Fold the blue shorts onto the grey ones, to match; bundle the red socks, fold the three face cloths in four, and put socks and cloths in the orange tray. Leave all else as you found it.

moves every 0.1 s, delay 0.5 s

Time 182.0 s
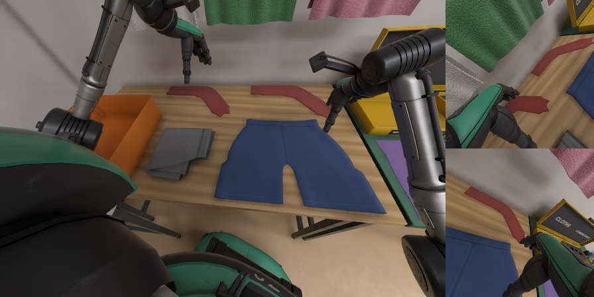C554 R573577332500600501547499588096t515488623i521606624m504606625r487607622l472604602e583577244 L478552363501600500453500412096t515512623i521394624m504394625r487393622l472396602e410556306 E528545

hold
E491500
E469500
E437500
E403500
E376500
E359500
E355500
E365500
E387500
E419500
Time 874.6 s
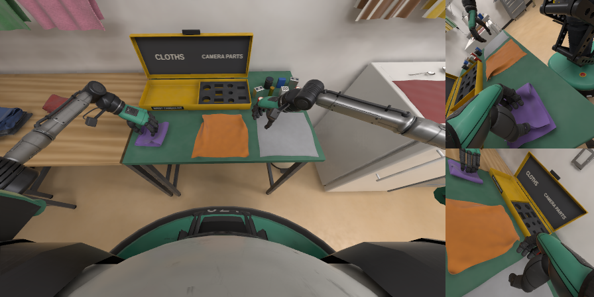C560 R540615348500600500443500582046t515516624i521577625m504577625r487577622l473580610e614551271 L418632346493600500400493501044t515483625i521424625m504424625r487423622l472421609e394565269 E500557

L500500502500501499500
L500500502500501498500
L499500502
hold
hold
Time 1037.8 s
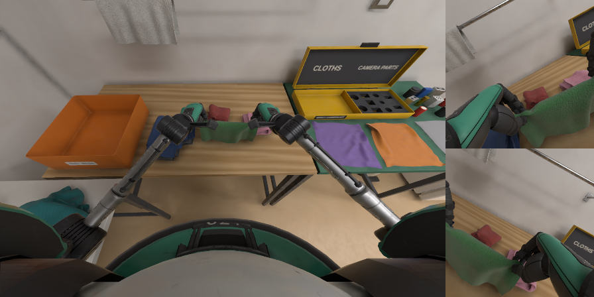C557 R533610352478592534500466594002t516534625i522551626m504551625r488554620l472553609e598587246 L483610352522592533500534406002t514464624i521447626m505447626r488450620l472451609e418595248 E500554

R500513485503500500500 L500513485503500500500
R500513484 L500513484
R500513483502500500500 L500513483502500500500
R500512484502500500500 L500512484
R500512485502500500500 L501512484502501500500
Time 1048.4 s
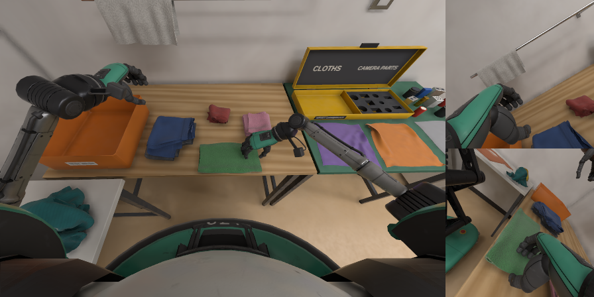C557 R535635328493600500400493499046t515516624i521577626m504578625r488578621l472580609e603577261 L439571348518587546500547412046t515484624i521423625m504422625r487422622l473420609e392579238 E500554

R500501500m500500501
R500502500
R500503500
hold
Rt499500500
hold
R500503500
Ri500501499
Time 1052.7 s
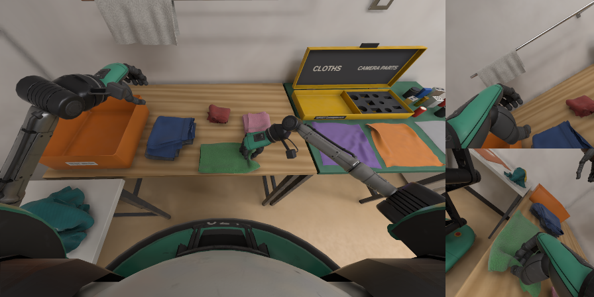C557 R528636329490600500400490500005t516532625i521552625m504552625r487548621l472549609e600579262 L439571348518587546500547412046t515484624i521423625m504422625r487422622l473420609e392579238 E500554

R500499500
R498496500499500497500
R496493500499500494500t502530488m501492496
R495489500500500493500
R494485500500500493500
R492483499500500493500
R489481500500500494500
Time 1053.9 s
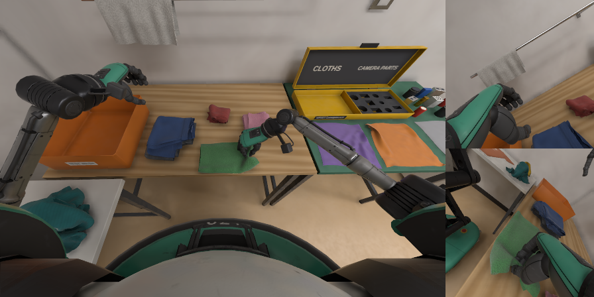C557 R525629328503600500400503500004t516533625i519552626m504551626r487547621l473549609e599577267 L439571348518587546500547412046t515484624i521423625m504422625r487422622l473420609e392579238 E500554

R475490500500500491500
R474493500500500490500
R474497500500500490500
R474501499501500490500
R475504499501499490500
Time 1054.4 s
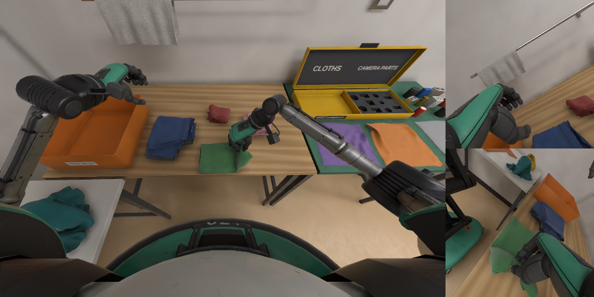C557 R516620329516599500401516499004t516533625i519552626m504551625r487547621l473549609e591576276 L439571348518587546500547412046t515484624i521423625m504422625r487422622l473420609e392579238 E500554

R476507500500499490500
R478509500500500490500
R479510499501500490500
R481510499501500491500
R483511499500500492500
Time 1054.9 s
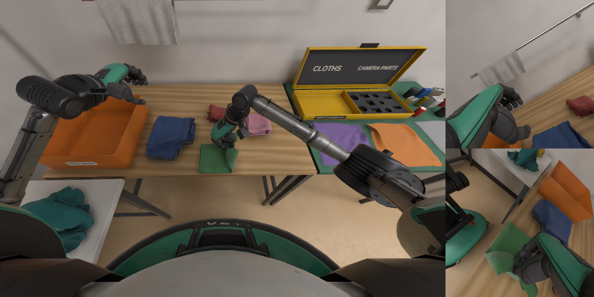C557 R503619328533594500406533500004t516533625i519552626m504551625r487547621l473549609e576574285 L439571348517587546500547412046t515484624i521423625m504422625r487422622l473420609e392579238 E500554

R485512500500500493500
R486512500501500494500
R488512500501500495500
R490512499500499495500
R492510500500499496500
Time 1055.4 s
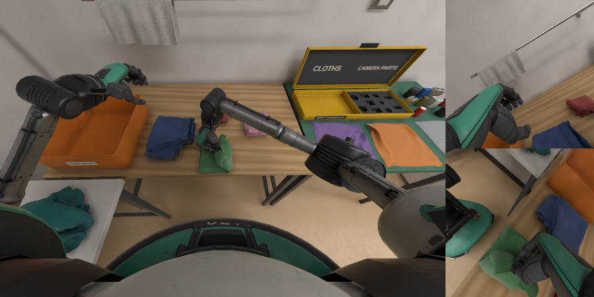C557 R493624328549587499413549499004t516533625i519552626m504551625r487547621l473549609e560573290 L439571348517587546500547412046t515484624i521423625m504422625r487422622l473420609e392579238 E500554

R496506500
hold
hold
R500499500501501504500
R499499499501501509500t501524491i501489495m500496497r500503501l499503501
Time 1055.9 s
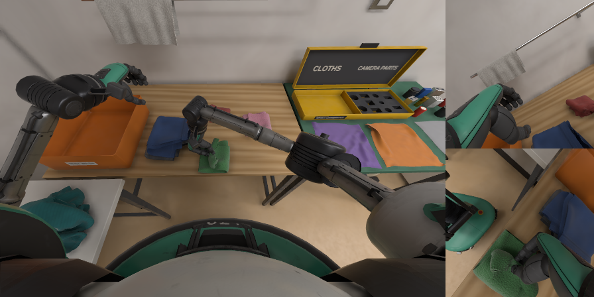C557 R487630328558581499419558498004t516533625i519552626m504551625r487547621l473549609e549572290 L439571348518587546500547412046t515484624i521423625m504422625r487422622l473420609e392579238 E500554

R500499499500500511500t500508496i502503499m500508499r500509500l498513501
R500500499500500511500t499493499i502517501m500518500r499520502l499520501
R499500500501501511500t498488500i502517500m500514500r499522501l501521500
R499500500500501512500t498485501i501516499m500515500r501514500l501513499
R499499500500500512500t499492501i500507499m500507500r501507499l501507499
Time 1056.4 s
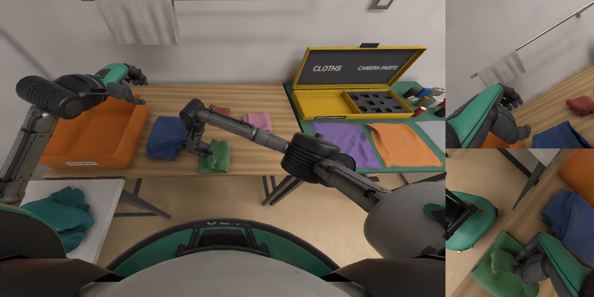C557 R486631328556583500417556500004t516533625i519552626m504551625r487547621l472549609e552573290 L439571348518587546500547412046t515484624i521423625m504422625r487422622l473420609e392579238 E500554

R498500500500500512500t500498500i500502500m500503500
R497501500500500513500i500499500
R497501500500500513500
R497500500500500513500
R496500500500500512500
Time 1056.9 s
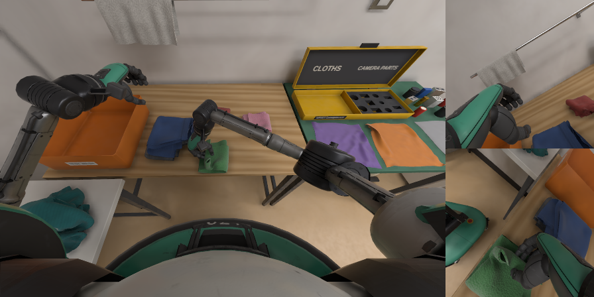C557 R485631328537593500407537500034t515522624i521572625m504570625r487570622l472572610e561577286 L439571348518587546500547412046t515484624i521423625m504422625r487422622l473420609e392579238 E500554

R496500499499500512500
R497500500500500512500
R496500500500500512500
R496499500500500511500
R496499500500500511500
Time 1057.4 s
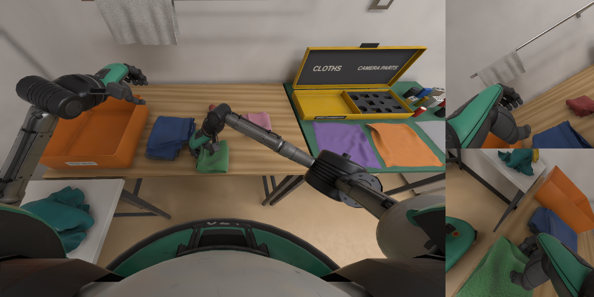C557 R482631328515599501401515500034t515522624i521572625m504571625r487572622l472574609e567581281 L439571348518587546500547412046t515484624i521423625m504422625r487422622l473420609e392579238 E500554

R496499499500500511500
R495499500500500510500
R495500500500500509500
R494500500500500509500
R494500499500500509500e501503495
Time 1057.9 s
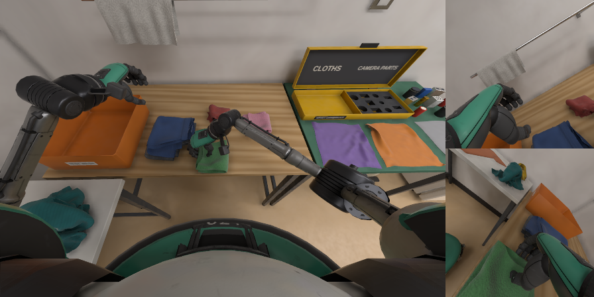C557 R479631328494600501400494500034t515522624i521572625m504571625r487572622l472574609e570585277 L439571348518587546500547412046t515484624i521423625m504422625r487422622l473420609e392579238 E500554

R494499500500500509500
R495500500500500508500
R494500499500500507500
R493500500500500507500
R493500500499500506500
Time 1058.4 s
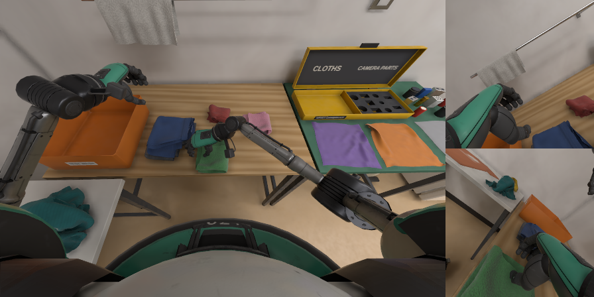C557 R476631328476597501403476500035t515522624i521572625m504571625r487572622l472574609e571588273 L439571348518587546500547412046t515484624i521423625m504422625r487422622l473420609e392579238 E500554

R493499500500500505500
R493497500500500504500
R492496500500500504500
R493494500t500501500
R494492500500500502500
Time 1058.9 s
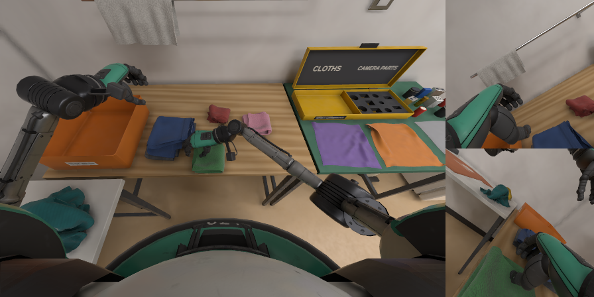C557 R472631328463593501407463500035t515522624i521572625m504571625r487572622l472574609e569590271 L439571348518587546500547412046t515484624i521423625m504422625r487422622l473420609e392579238 E500554

R496488500500501501500
R499485500500502499500
R501480500500503497500t500499500
R501476500500505495500
R502473500500506494500
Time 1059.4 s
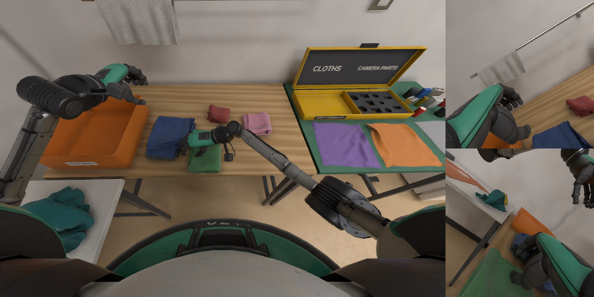C557 R468629328457590500410457500034t515522624i521572625m504571625r487572622l472574609e567590270 L439571348518587546500547412046t515484624i521423625m504422625r487422622l473420609e392579238 E500554

R502473501500506494500
R502482501500504496500
R500493500
R500499500
hold
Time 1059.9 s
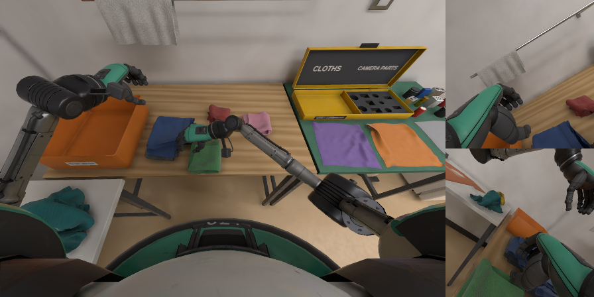C557 R468619328461592503408461505034t515522624i521572625m504571625r487572622l472574609e570588272 L439571348518587546500547412046t515484624i521423625m504422625r487422622l473420609e392579238 E500554

B500500501
B503503511
B508508528
B513513544
R497501502499500499500 B515516554
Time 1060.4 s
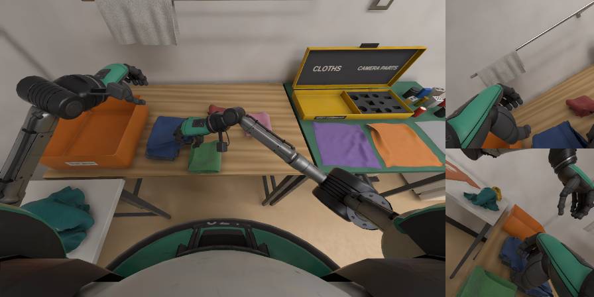C557 R469613329466594504407465510035t515522624i521572625m504571625r487572622l472574609e571587274 L439571348518587546500547412046t515484624i521423625m504422625r487422622l473420609e392579238 E500554

B516517555
B513514547
B509509532
hold
hold
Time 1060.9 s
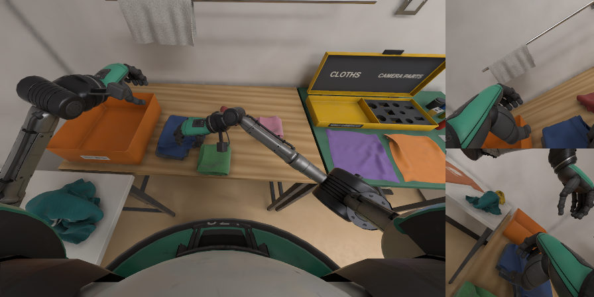C557 R468613329466594504407465510035t515522624i521572625m504571625r487572622l472574609e571587274 L439571348517587546500547412046t515484624i521423625m504422625r487422622l473420609e392579238 E500554

hold
hold
hold
hold
hold
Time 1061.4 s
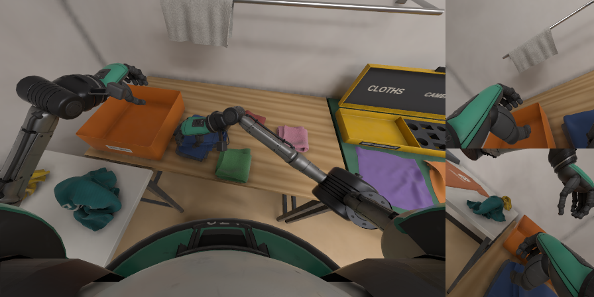C557 R469613329466594504406466510035t515522624i521572625m504571625r487572622l472574609e571587274 L439571348518587546500547412046t515484624i521423625m504422625r487422622l473420609e392579238 E500554

hold
R504496501500503501500t500496500i500504500m500505500r500505500l500504500 L500497502
R508493504500507502500t500494500i500506500m500506500r500507500l500506500 L499496506501501500500
R510491506500509502500m500506500 L499495508
R511490506500510502500l500503500 L499494508502501500500
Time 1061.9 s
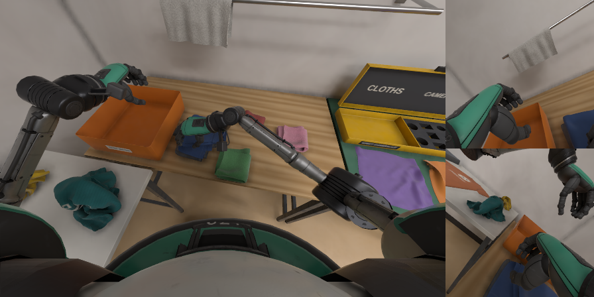C557 R469613329466594504407466510035t515522624i521572625m504571625r487572622l472574609e572587274 L439571348518587546500547412046t515484624i521423625m504422625r487422622l473420609e393579238 E500554

R511489506499510502500 L499493508502501500500
R512488506499511503500 L500493508502501500500
R512487507500511503500 L500492510502501500500
R513486508501512503500 L499492511502502500500
R513484509501512503500 L499492511502502500500
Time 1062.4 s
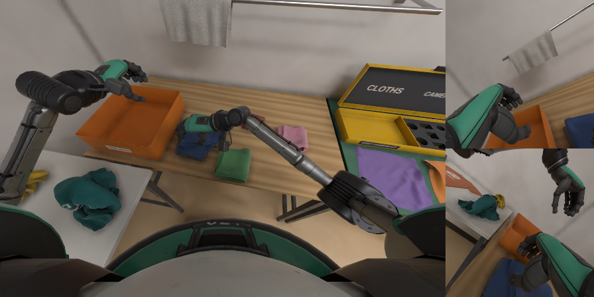C557 R472609331464593508409463521046t515516624i521577625m504578625r487578622l472580609e575587271 L439569351518586547499548412046t515484624i521423625m504422625r487422622l473420609e392578241 E500554

R513484510500513503500 L499491511502501500500
R512483511500513503500 L500490512502501500500
R512481511501513503500 L501490513502502500500
R512480512502513504500 L501489513503502499500
R511479513502514504500 L501488513503502499500
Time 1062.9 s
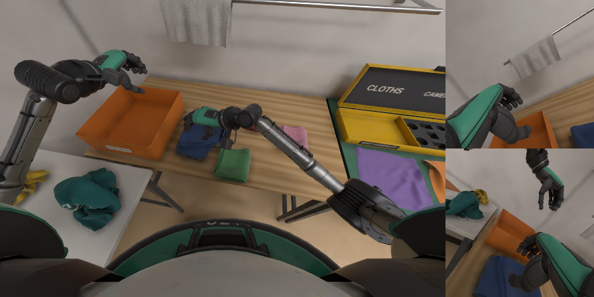C557 R479602335461591516418458539047t515516624i521578625m504578625r487579622l472580609e580589267 L439565356520585550496551414046t515484624i521423625m504422625r487422622l473420609e392577246 E500554

R510478515502514503500 L501488514503502500500
R509477515502514503500 L501487515503502500500
R507477516502514504500 L502487516503502500500
R506475517502514504500 L502486516503502500500
R505473519503515503500 L503485516504502499500
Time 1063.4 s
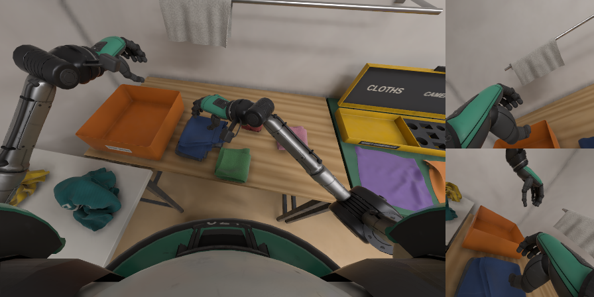C557 R485592342460588527433452557047t515516624i521578625m504578625r487579622l472580609e580591263 L439559363522582552494555417046t515484624i521423625m504422625r487422622l473420609e392575252 E500554

R504471520503515503500 L503484516504502499500
R503468521503515503500e484495515 L504483516504502500500
R504466522504515503500e493488524 L505482517504502500500
R504464523505515503500e501481530 L505480518504502500500
R505465524504515503500e500479531 L505480518504502500500
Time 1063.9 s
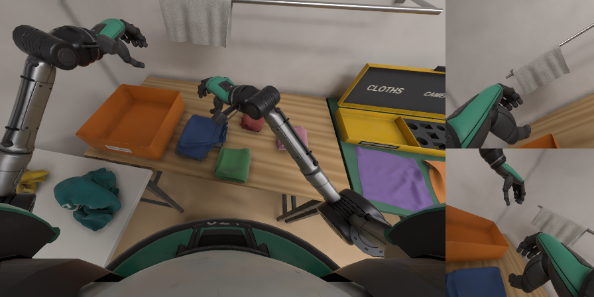C557 R490579351463584540453446570047t515516624i521578625m504578625r487579622l472580609e571593263 L440552372524579556491559420046t515484624i521423625m504422625r487422622l473420609e394573260 E500554

R505463525505515503500e498476531 L505479518505502499500
R504464524505514503500e496474529 L505481517504502499500
R504464524505513502500e498470529 L505481517504502500500
R504466524504512502500e500467528 L505482517504501500500
R505470524504511501500e501466526 L505484517504501499500
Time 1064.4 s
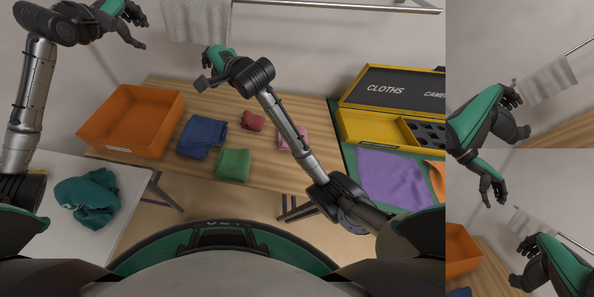C557 R492560364471579555477439576047t515516624i521578625m504578625r487579622l472580609e567586276 L443542381526575560487564425046t515484624i521423625m504422625r487422622l473420609e398569270 E500554

R505472523504510501500e498470521 L505485518503501499500
R504475522504508500500e498471518 L505488517503501500500
R503478521504507500500e496475515 L504489516503500500500
R504482520503507500500e493481511 L504491515503500499500
R503485518502506500500 L504492515
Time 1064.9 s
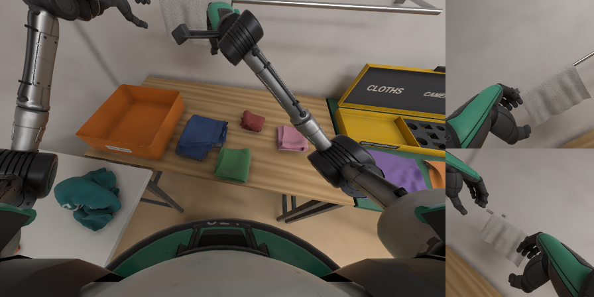C557 R495542377483573566498432574047t515516624i521578625m504578625r487579622l472580609e567570291 L446533391529571564486570430046t515484624i521423625m504422625r487422622l473420609e403565279 E500554

R503486518502505500500 L504493515502500500500
R502487517503504500500 L504493515502500500500
R502488516503504500500 L503494514502500500500
R502489515502504500500 L503494513
R502491515502503499500 L503495512502499499500
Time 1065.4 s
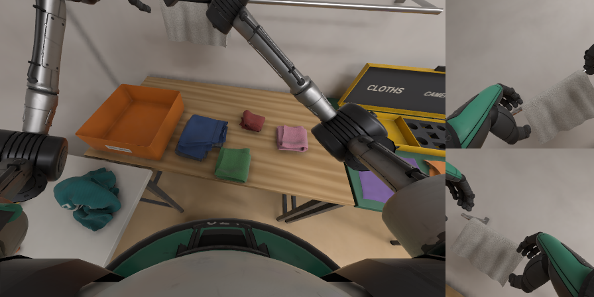C557 R497531389492569572507429570047t515516624i521578625m504578625r487579622l472580609e564558298 L449527400531568567486572433046t515484624i521423625m504422625r487422622l473420609e408561286 E500554

R501492514502503499500 L503496512
R501493513 L503497511501500500500
R501494512501502500500 L503497510
R502495511 L502498510501500500500
R501496509501501500500 L502498509
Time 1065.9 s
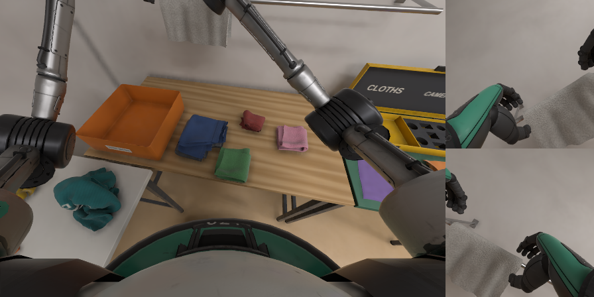C557 R499525398497566575512426566047t515516624i521578625m504578625r487579622l472580609e558553301 L450524407531566569486574435046t515484624i521423625m504422625r487422622l473420609e413557291 E500554

R501497505 L501498505
hold
hold
hold
R500500500 L500500500
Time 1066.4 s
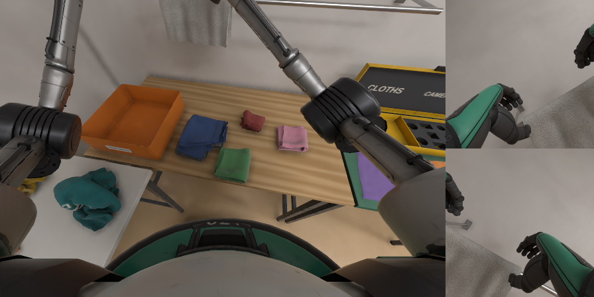C557 R499522404500565576514425565047t515516624i521578625m504578625r487579622l472580609e555549302 L452523413531565569486575436046t515484624i521423625m504422625r487422622l473420609e416554294 E500554

R500501501 L500501501
R501502502 L501502502
R502503503 L502503503
R503503504 L503503503
R503503504 L503503503
R502503504 L502503504
R502503504 L502503504
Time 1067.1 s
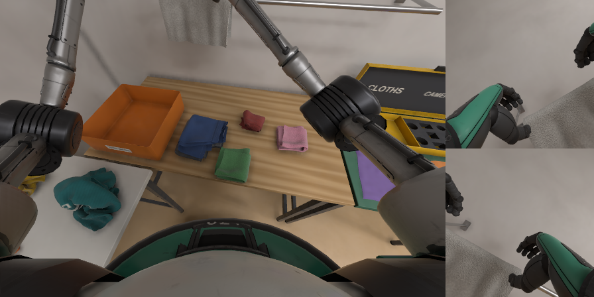C557 R499522405500565576514425564047t515516624i521578625m504578625r487579622l472580609e554548302 L452523414531565569486575436046t515484624i521423625m504422625r487422622l473420609e417553294 E500554

R501503504 L502503504
R502504504 L502504504
R502504503 L502504503
R502503503 L502503503
R501503504 L501503504
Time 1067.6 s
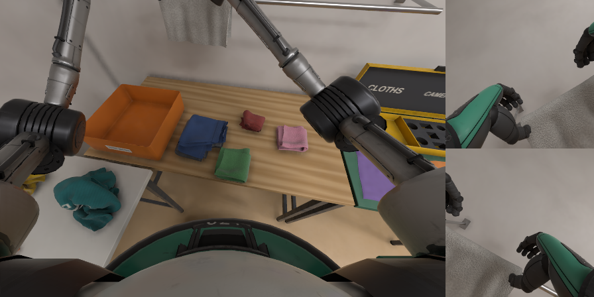C557 R501524407500565576514425564047t515516624i521578625m504578625r487579622l472580609e555549302 L453525416531565569486575436046t515484624i521423625m504422625r487422622l473420609e418553295 E500554

R501503504 L501503504
R501503504501500500500 L501504504
R501503504 L501504504500499500500
R501504504 L501503504
R501504504 L501503504
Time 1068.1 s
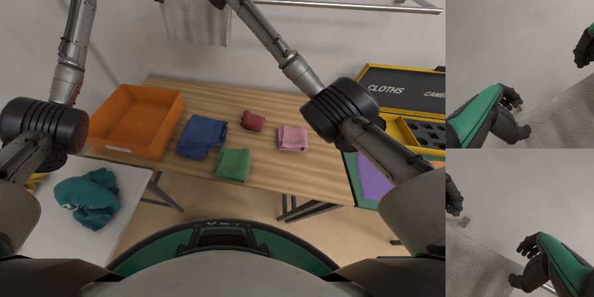C557 R502526409500565576514425564047t515516624i521578625m504578625r487579622l472580609e554549302 L454527418531565569486575436046t515484624i521423625m504422625r487422622l473420609e420553296 E500554

R501503504 L501504504
R501503504 L501504504
R501503504 L501503504
R501503503 L501503504
R501503503 L501503503
